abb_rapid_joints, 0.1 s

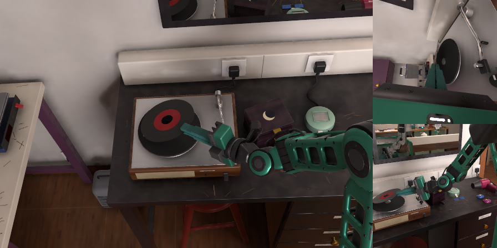R joints -1 19 18 137 -38 -35 -133, 764 309 151, 58 76 -30, -18 -24 -95, 1. Camera 138 234 1156, 54 6 -84, 0 -100 -8
MoveAbsJ [-1.4,19.0,17.9,137.3,-38.2,-35.5,-132.7], vmax, fine, tool0;
g_MoveTo 1.1;

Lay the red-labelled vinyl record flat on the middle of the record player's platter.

MoveAbsJ [-1.5,21.7,17.9,137.8,-39.0,-37.8,-134.7], vmax, fine, tool0;
g_MoveTo 26.0;
